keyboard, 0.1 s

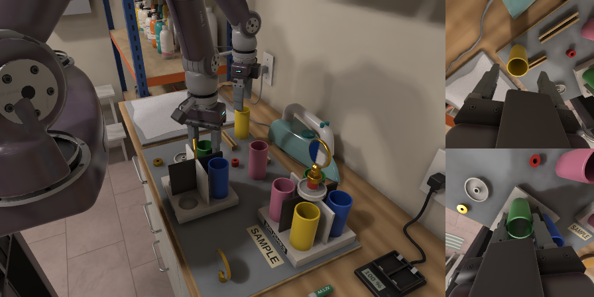R -47 438 623, 0 100 0, 93 0 -36, 47. L 57 414 842, -1 100 0, -34 -1 -94, 75. Base. Camera 1439, -1 58 82, 100 1 0

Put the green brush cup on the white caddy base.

R> f1 z10
